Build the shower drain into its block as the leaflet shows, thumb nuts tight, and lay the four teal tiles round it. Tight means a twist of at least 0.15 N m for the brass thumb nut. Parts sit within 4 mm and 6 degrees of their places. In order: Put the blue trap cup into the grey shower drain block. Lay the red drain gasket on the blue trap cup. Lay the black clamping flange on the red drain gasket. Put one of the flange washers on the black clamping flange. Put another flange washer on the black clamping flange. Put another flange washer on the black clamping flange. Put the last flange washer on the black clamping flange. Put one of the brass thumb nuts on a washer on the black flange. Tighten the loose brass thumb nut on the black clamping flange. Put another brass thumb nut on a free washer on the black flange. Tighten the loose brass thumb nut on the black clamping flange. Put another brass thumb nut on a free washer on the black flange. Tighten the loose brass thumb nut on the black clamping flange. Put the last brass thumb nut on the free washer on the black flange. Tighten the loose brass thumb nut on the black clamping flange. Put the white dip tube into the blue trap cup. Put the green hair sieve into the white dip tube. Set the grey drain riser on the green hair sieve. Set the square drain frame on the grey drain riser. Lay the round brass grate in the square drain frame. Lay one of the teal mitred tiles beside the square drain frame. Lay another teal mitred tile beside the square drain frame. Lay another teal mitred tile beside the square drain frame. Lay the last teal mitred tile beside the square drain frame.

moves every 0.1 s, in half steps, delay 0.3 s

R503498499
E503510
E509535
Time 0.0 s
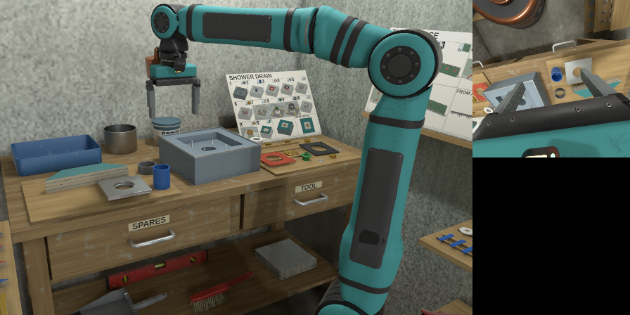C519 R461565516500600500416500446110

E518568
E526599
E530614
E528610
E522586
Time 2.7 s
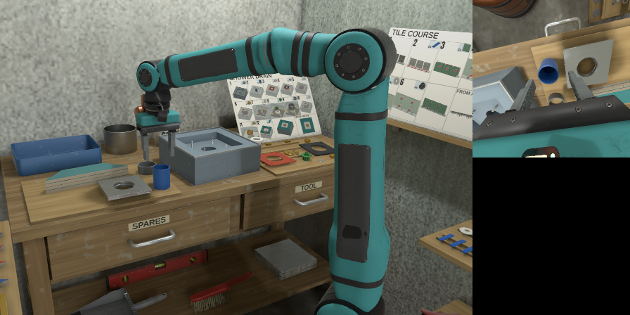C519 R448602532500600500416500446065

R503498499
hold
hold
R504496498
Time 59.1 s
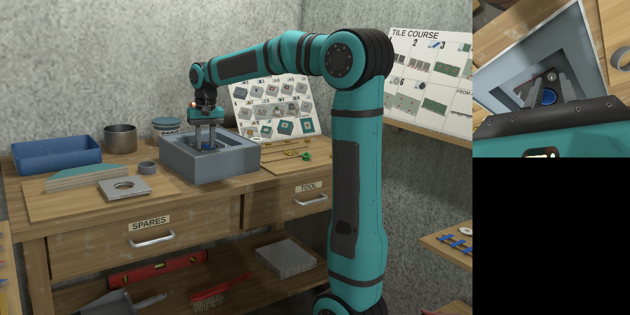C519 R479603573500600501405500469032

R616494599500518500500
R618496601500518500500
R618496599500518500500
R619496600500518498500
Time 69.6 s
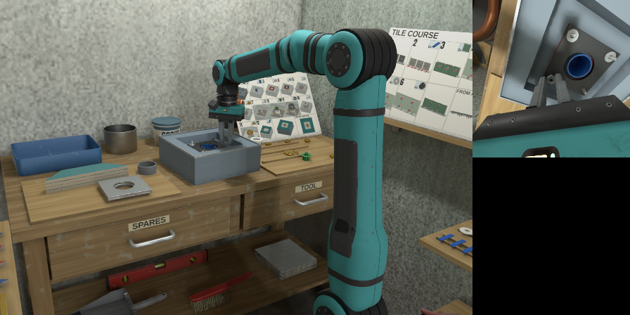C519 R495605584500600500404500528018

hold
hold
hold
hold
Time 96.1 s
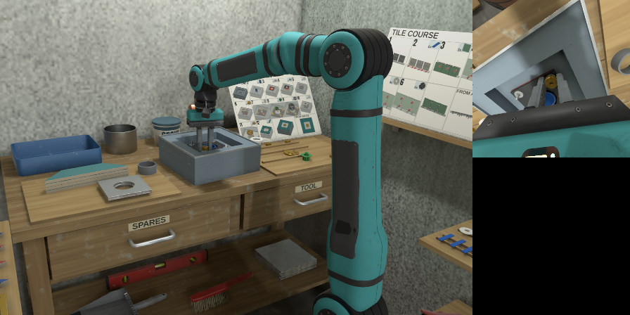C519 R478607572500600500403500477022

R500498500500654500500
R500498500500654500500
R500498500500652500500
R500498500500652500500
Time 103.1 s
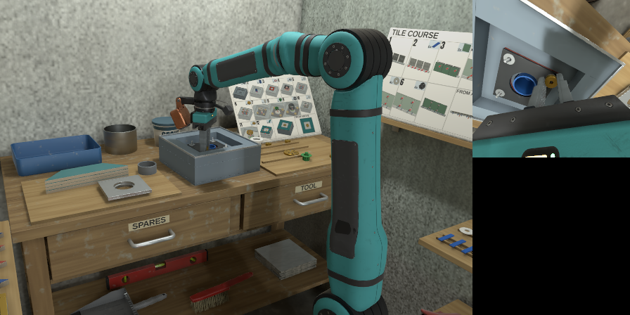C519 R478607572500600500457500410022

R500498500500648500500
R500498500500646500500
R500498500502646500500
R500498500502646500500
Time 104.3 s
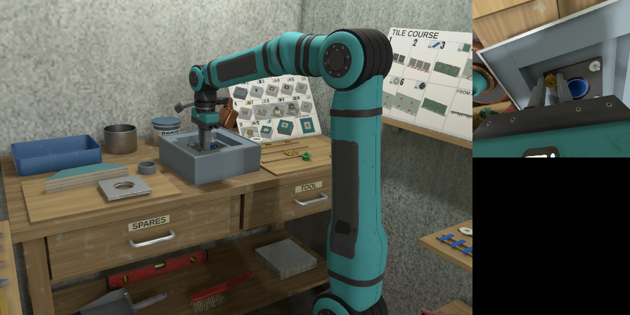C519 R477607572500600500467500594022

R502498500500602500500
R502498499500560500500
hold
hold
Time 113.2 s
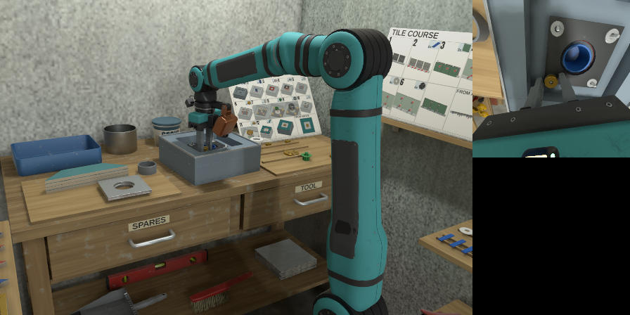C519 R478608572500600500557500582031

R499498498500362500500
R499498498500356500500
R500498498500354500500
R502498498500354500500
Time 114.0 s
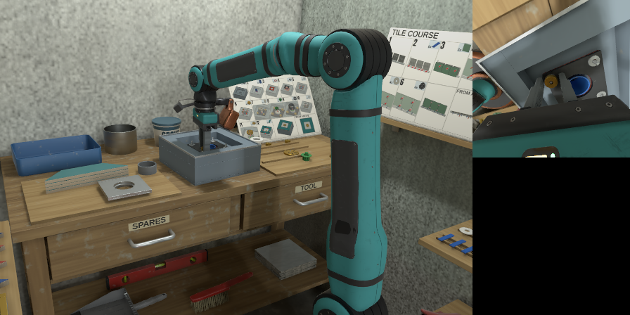C519 R477608572500600500443500582031

R502496499501352502500
R502496499500354500500
R502498500500354500500
R500498498500354500500
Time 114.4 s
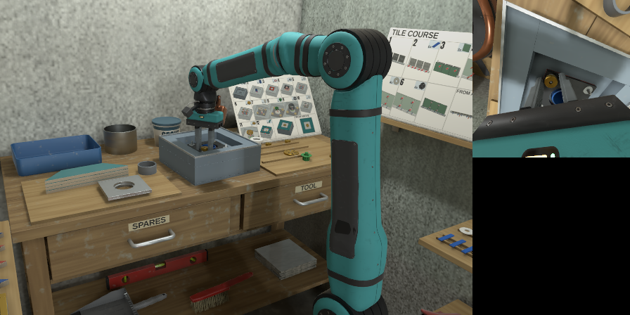C519 R477608572500600500404500528031

R501498498500354500500
R501498498500354500500
R501498498500354500500
R502498499500354500500
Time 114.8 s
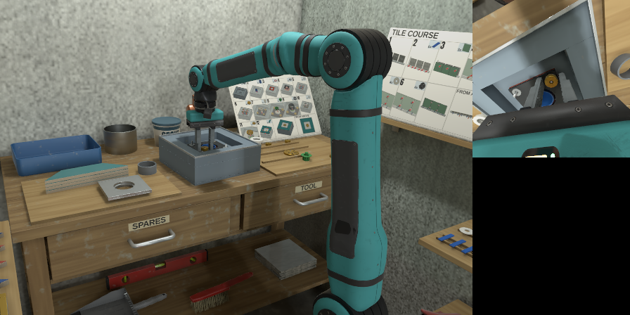C519 R477608572500600500418500443031

R502498499500354500500
R502498499500354500500
R502498500500352500500
R502498498500352500500
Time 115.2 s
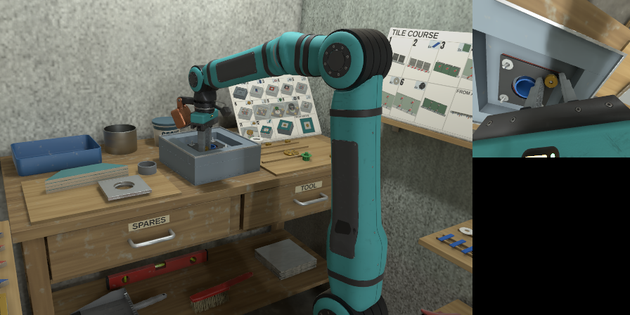C519 R477608572500600500482500402031

R501498498500354500500
R501498498498354499500
R500498500498354499500
R500498500499354498500
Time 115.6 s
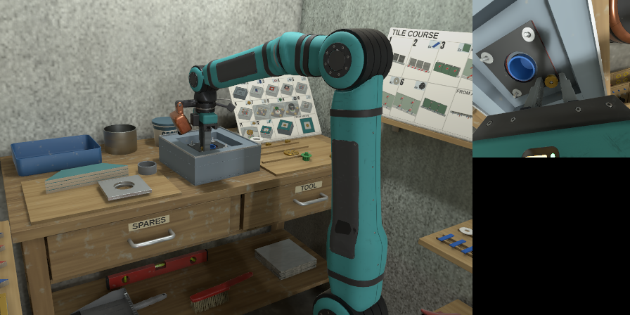C519 R478608572500600501557501418031

R502496499500360500500
R501496498500396500500
hold
hold
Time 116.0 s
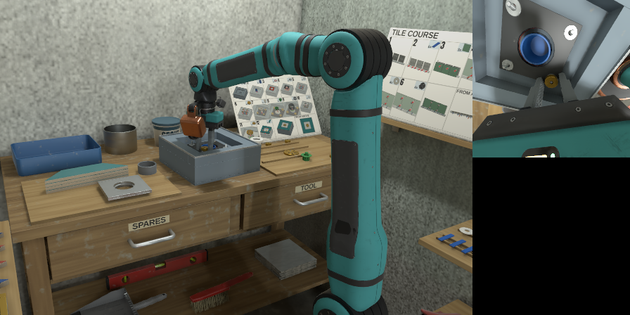C519 R477608572500600500596500472031

R502498500500492500482
hold
hold
hold
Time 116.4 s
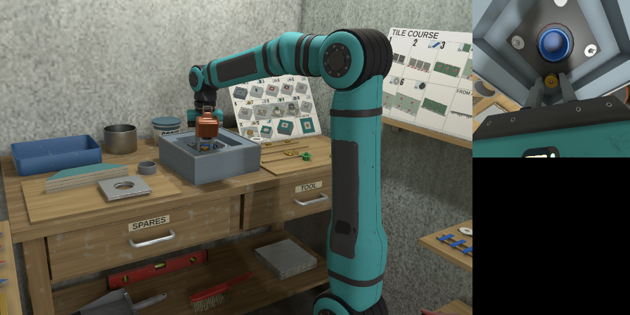C519 R477608572500600500599500517031

R500498500500508500500
R500498498500544500500
R500498498500586500500
R500498500500622500500
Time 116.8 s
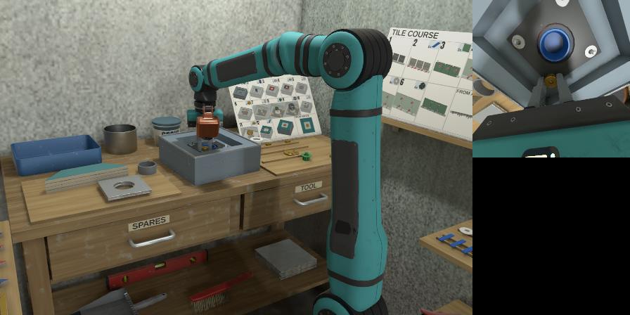C519 R477608572500600500598500517022

R502498500500638500500
R502498500500644500500
R502498499500646500500
R502498499500646500500
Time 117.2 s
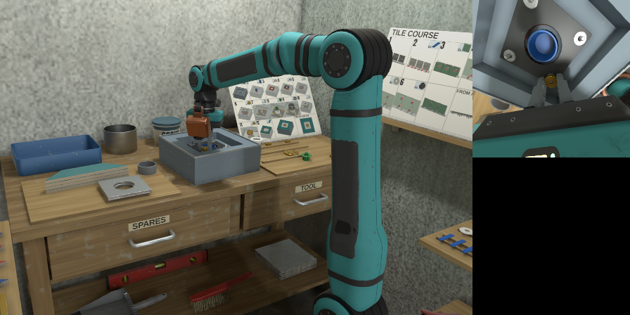C519 R477608572500600500594500465022

R501498499500646500500
R501498498502646501500
R501498498502646501500
R500498498500648500500
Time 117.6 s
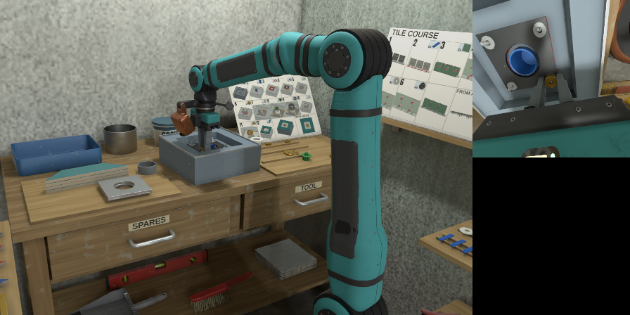C519 R477608572500600500551500414022

R502498500500648500500
R502498500500646500500
R502498499500646500500
R502498499500646500500
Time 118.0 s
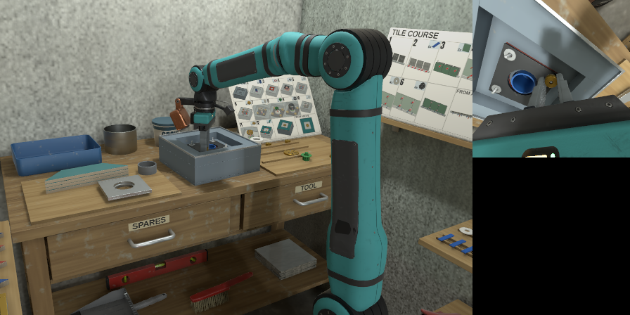C519 R477608572500600500466500406022

R501498499500646500500
R501498498500646500500
R501498498500646500500
R500498498500648500500
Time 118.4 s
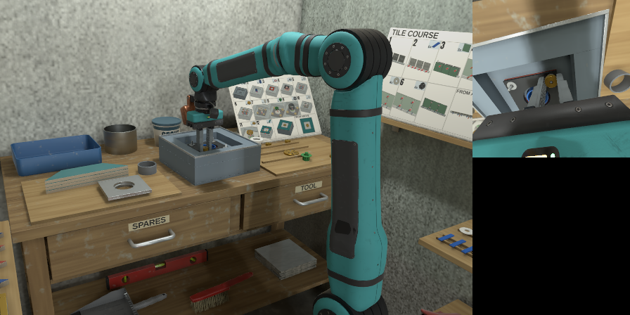C519 R477608572500600500414500449022

R502498498500648500500
R502498500500648500500
R502498499500646500500
R502498499500646500500
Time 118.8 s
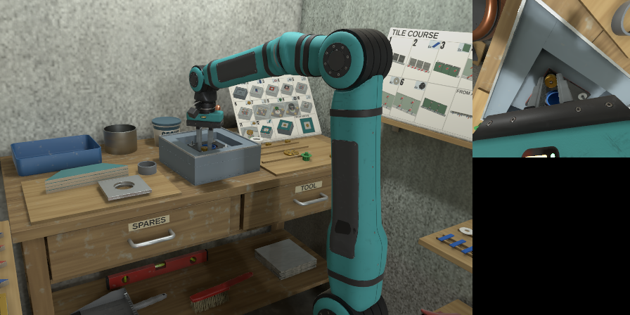C519 R477608572500600500406500534022

R501498499500646500500
R501498498500646500500
R501498498500646500500
R500498498500646500500
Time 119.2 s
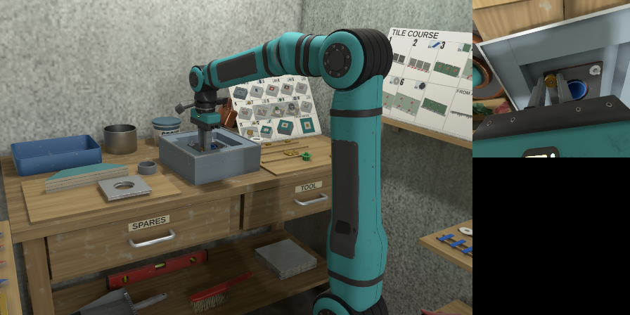C519 R478608572500600500449500586022

R500498500500640500500
R502498500500604500500
hold
hold
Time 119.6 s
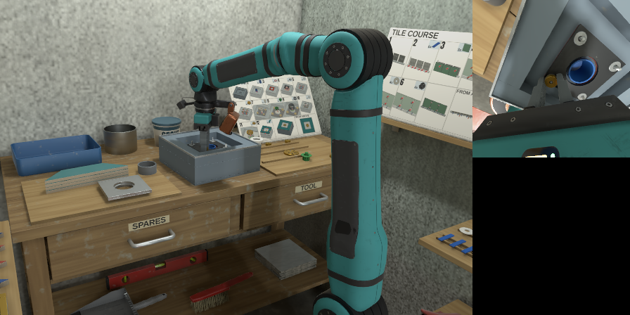C519 R478608572500600500525500597022

hold
hold
hold
R502498499500500500514
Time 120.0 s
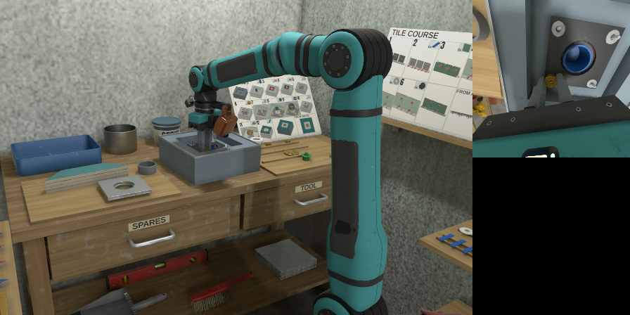C519 R478608572500600500557500582022

R502498499500500500509
hold
hold
R501498497500494500500
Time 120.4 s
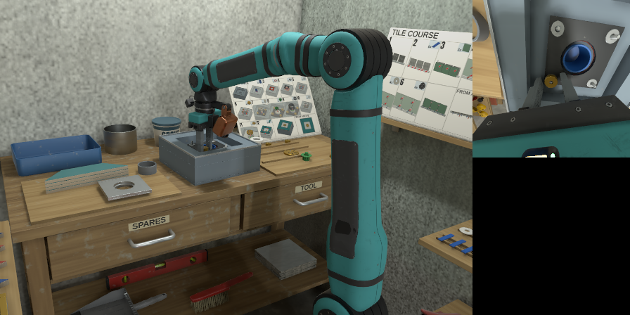C519 R478608572500600500557500582035

R502498499500458500500
R502498499500414500500
R502498499500380500500
R500496500500362500500
R499496498500356500500
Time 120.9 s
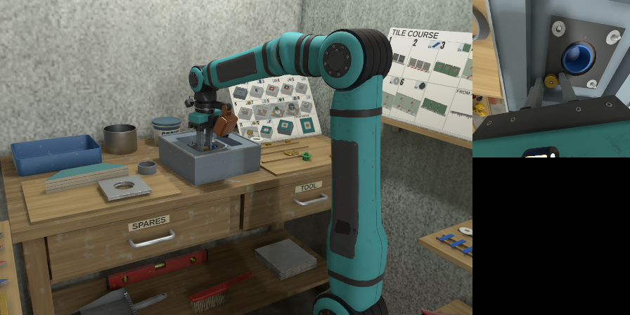C519 R478608572500600500553500585031

R500496498500354500500
R502498498500354500500
R503498499500354500500
R503498499500354500500
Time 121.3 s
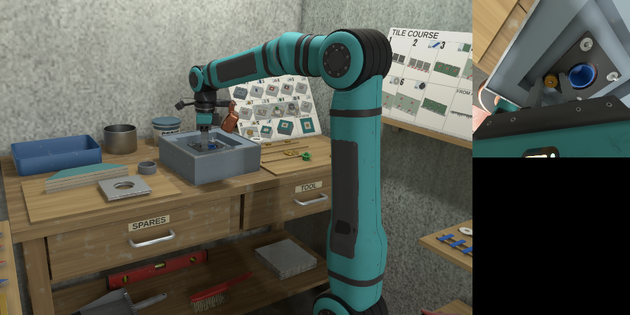C519 R477608572500600500479500598031

R501498498502354501500
R502498499501354502500
R501498497501352502500
R502498499500352500500
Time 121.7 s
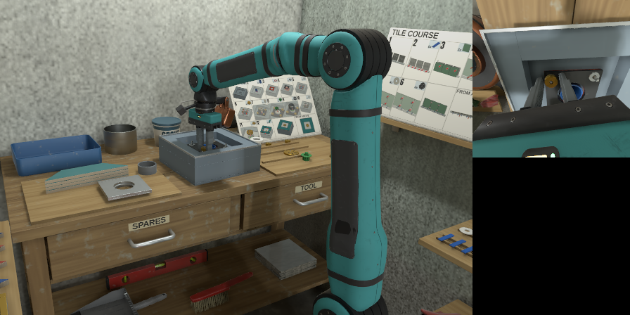C519 R478608572500600500416501555031

R500498500500354500500
R502498500500354500500
R501496498500354500500
R501496498500354500500
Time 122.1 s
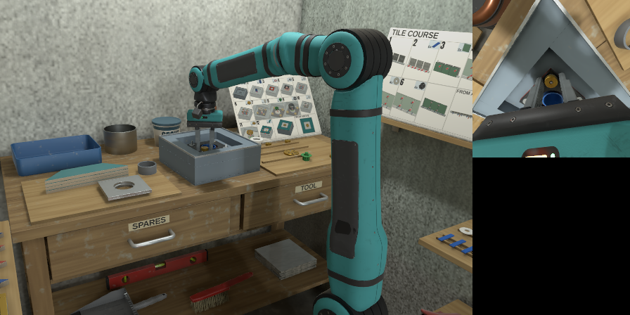C519 R477608572500600500402500479031

R501496498500354500500
R502498499500354500500
R502498499500354500500
R502498499500354500500
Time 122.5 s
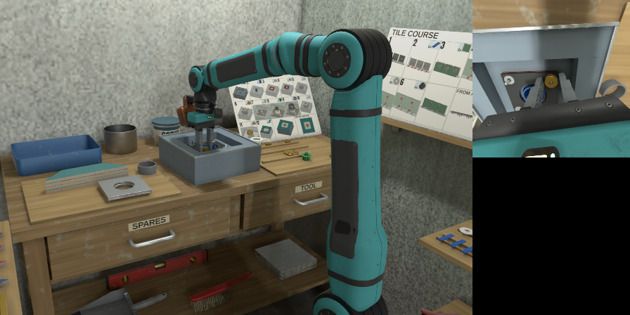C519 R477608572500600500446500416031

R502498498500354500500
R502498498500352500500
R501498498500360500500
R501498498498396499500
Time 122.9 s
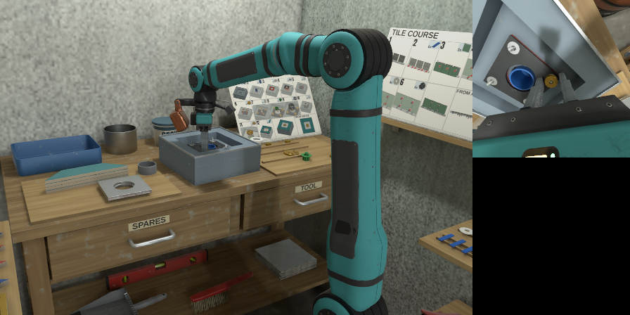C519 R477608572500600501521500402031

hold
hold
R502498499500492500482
hold
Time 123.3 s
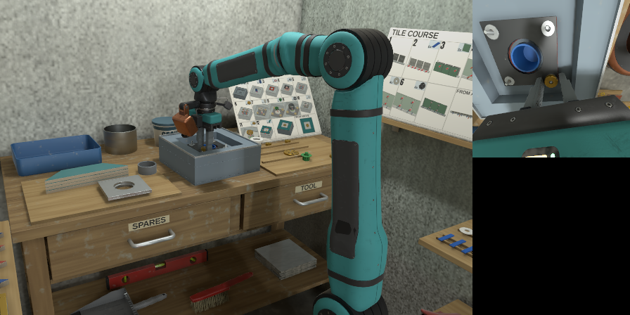C519 R477608572500600501575500434031

hold
hold
R502496499500508500500
R502498499500544500500
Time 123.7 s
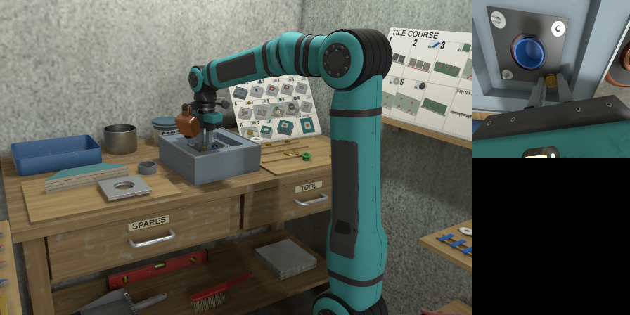C519 R477608572500600500582500443022

R502498499501586502500
R502498499501622502500
R501498499501638501500
R501498498502644501500
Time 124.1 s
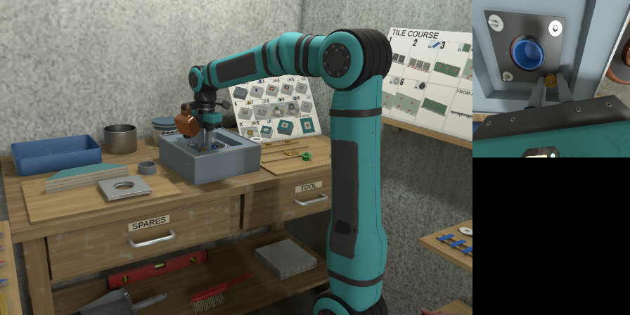C519 R477608572500600500571500430022

R503498499500646500500
R502498499500648500500
R502498500500648500500
R502498500500648500500
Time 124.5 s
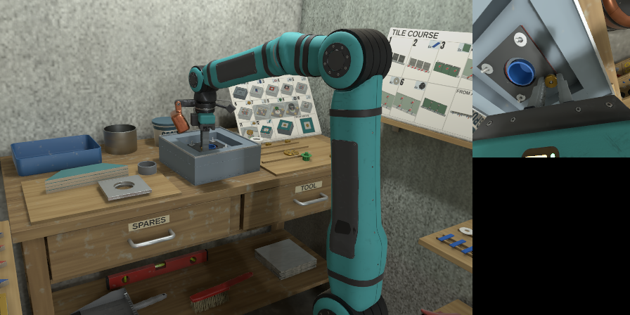C519 R477608572500600500514500401022

R502498499500646500500
R502498499500646500500
R501496499500646500500
R501498498500648500500
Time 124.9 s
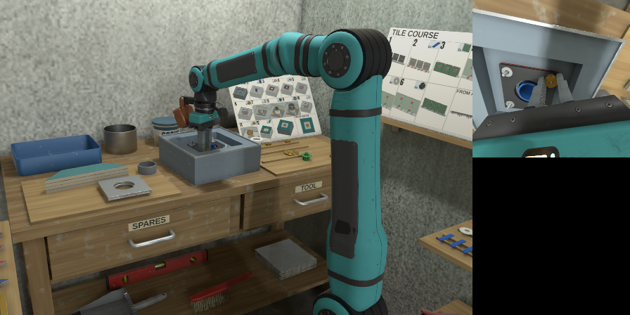C519 R477608572500600500432500427022

R501498498500648500500
R500498498500648500500
R502498498500648500500
R502498498500648500500
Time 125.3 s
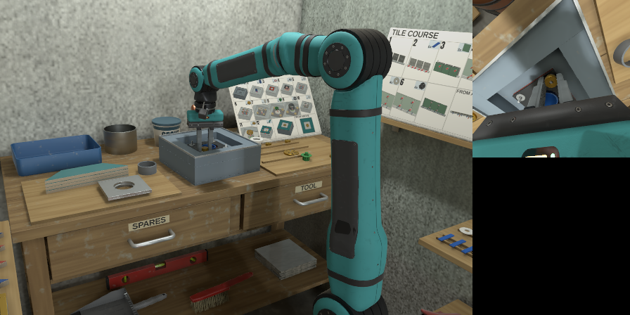C519 R477608572500600500400500497022

R502498499500648500500
R502498499500648500500
R501498499500640500500
R501498498500606500500
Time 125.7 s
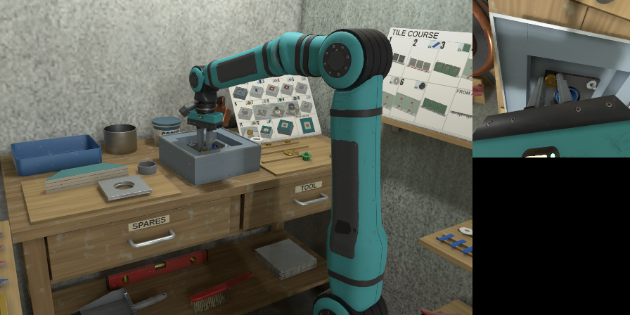C519 R478608572500600500421500561022

hold
hold
hold
hold
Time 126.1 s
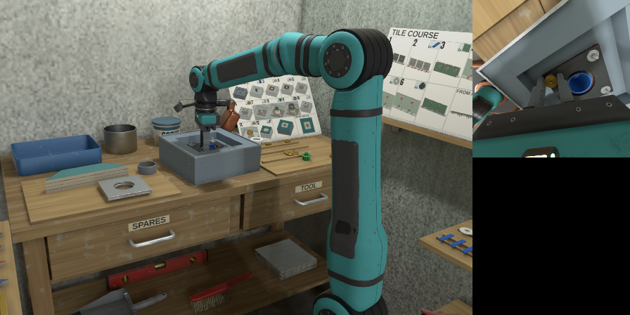C519 R478608572500600500479500598023

hold
R500498498500502500515
R500498498500502500513
hold
hold
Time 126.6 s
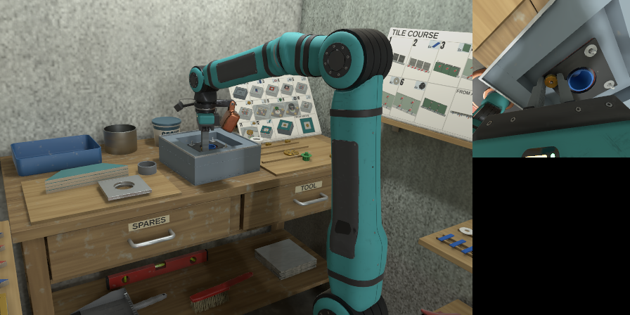C519 R478608572500600500483500599023

R502494500
R502476500
R508458501500498500500
R535448510500482500500
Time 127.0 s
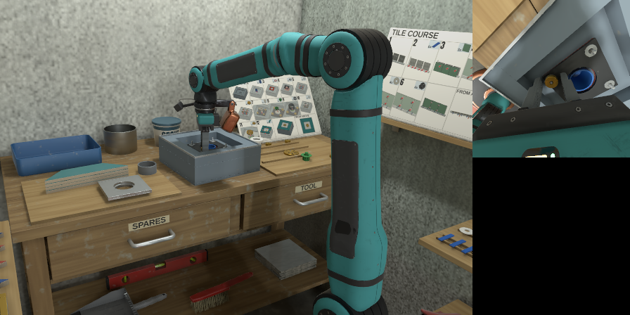C519 R477608572500600500484500599036

R567452521500460500500
R604468533500440500500
R626480542500426500500
R639488546500418500500
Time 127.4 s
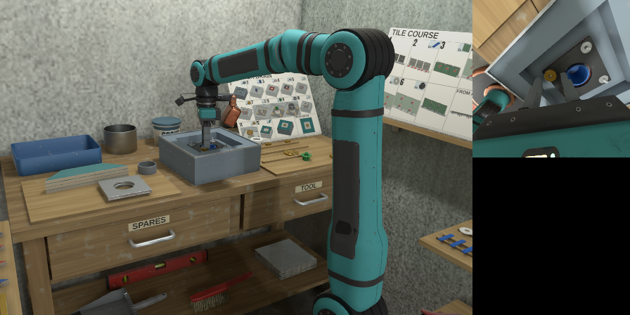C519 R481602574500600500477500597036

R645494549501416498500
R646496548501414498500
R647496548501414498500
R647498548501414499500
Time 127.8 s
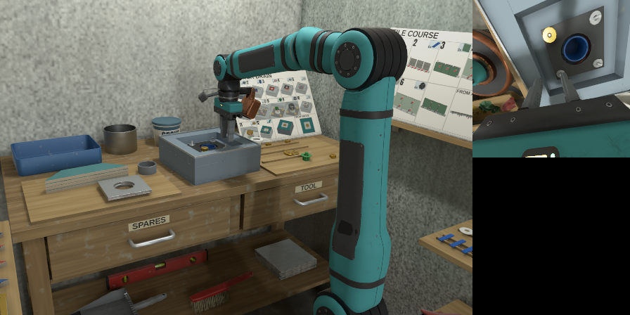C519 R501600581499600500440500580036

R648498549502414499500
R647500549502414499500
R647498547502414499500
R648498548502414499500
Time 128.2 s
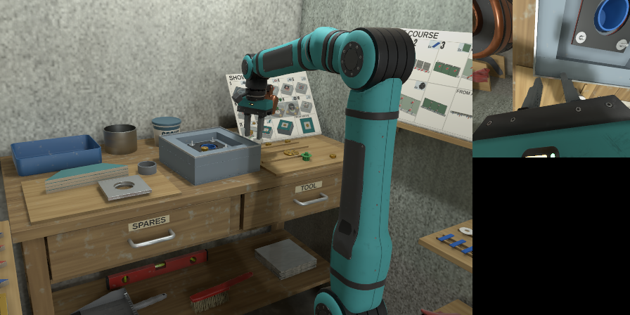C519 R520599587499600500413500550036

R647498547501414498500
R647500549502414498500
R646500549500412498500
R648502548500412498500
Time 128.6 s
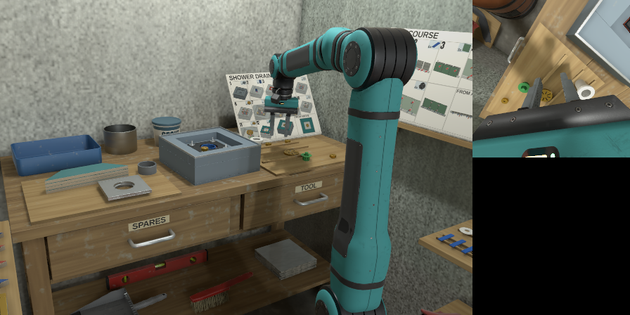C519 R546599596499600500400499501036

R647506548500414498500
R644518548501416498500
R639530545501418498500
R624548540501426498500
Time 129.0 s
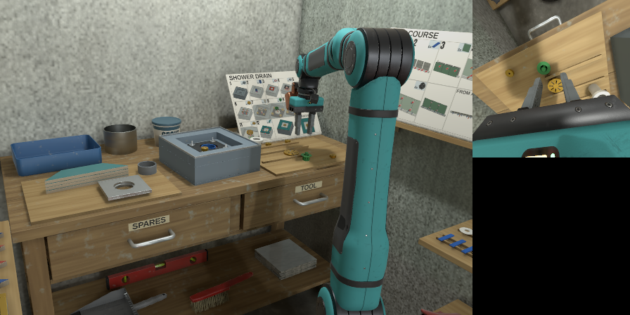C519 R565600603499600500408499461036

R604566534501438498500
R572572521501456499500
R544568512502474499500
R521546505
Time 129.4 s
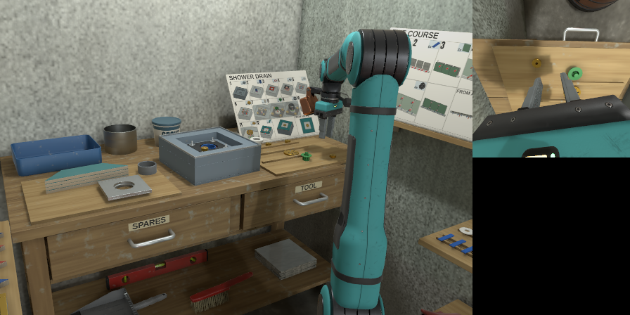C519 R586605610500600500433500426036

hold
hold
hold
R499498498500500500500
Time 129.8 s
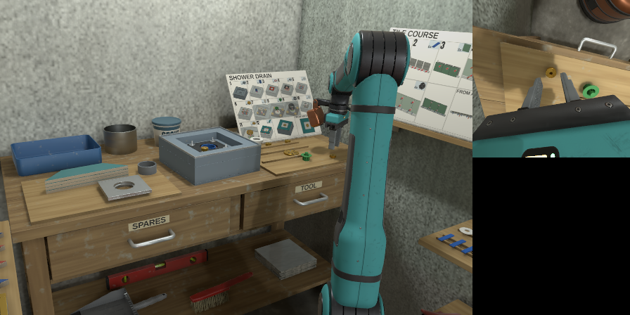C519 R594615612500600500445500417036

hold
R499498498
R499500498500494500500
R499504498500488500500
R499508498500480500500
R499512498500474500500
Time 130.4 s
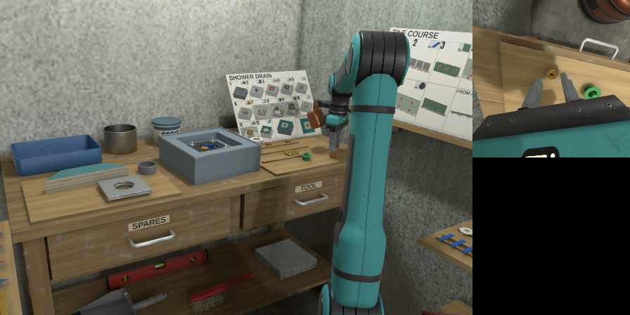C519 R594616613500600500445500416036

R501514497500472500500
R501516497500472500500
R501520497500478500500
R498524496500482500500
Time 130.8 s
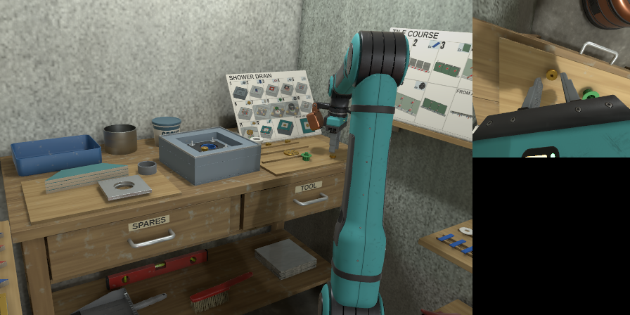C519 R594618613500600500456500410036

R498526496
R499524496
R499516498
hold
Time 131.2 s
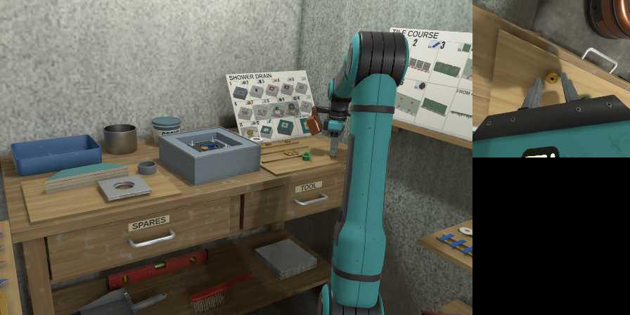C519 R594621613500600500465500406036

hold
R499498498502500499476
hold
hold
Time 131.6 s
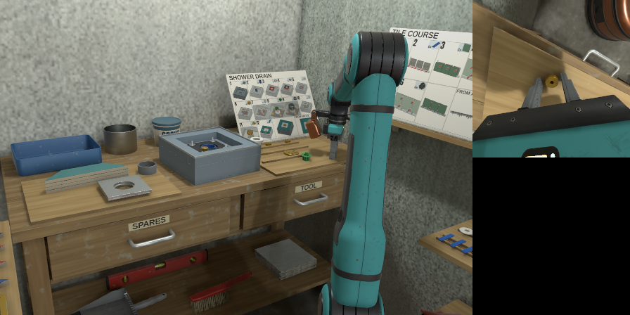C519 R594624613500600500466500406036

R499496496500500500500
hold
R499488498
R499478498
R499470498
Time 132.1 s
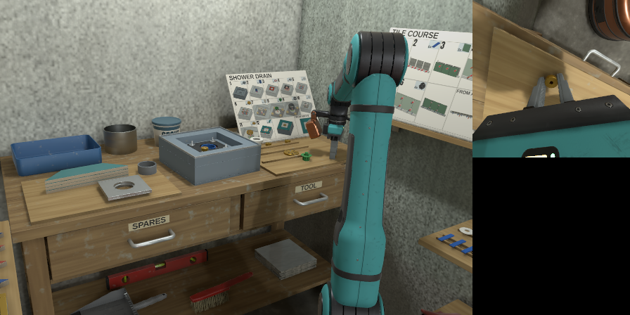C519 R594624613500600500466500406023

R499466498
R499474498
hold
hold
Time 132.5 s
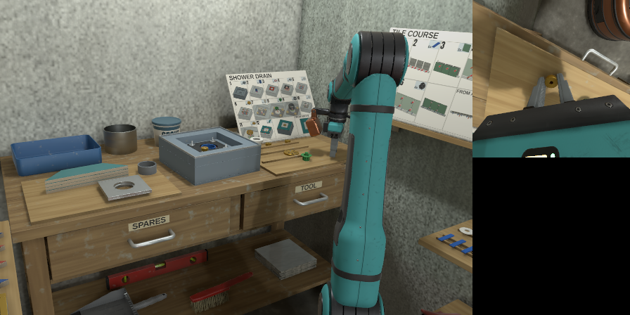C519 R593621613500600500466500406023

hold
R501496497
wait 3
R499496496
R497496497
